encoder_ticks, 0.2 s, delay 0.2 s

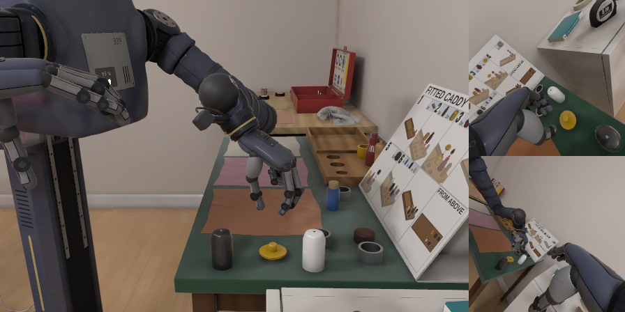R joints 87 114 -86 123 151 -50 -69, 359 -342 1031, 29 41 -87, 50 71 50, 96, tips 15 -12 123, 21 106 124, 4 106 125, -13 107 122, -28 104 102. L joints 50 14 -68 113 17 -106 74, 471 -15 845, 0 1 -100, -100 -4 0, 27, tips 15 -26 125, 24 -68 125, 6 -68 126, -10 -40 66, -21 -39 60. Torso joints 638. Base. Camera 715 -664 1150, -42 86 -29, 90 43 -3
3033,3344,1074,3451,3763,1477,1267,96,15,-12,123,21,106,124,4,106,125,-13,107,122,-28,104,102,2612,2202,1275,3333,2240,841,2884,27,15,-26,125,24,-68,125,6,-68,126,-10,-40,66,-21,-39,60,638,0,0,2048

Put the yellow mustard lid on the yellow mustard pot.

3034,3344,1073,3450,3763,1477,1265,96,15,-12,123,21,106,124,4,106,125,-13,107,122,-28,104,102,2578,2187,1238,3265,2194,916,2898,27,15,-26,125,24,-67,125,6,-68,126,-10,-40,65,-21,-39,60,638,0,0,2048
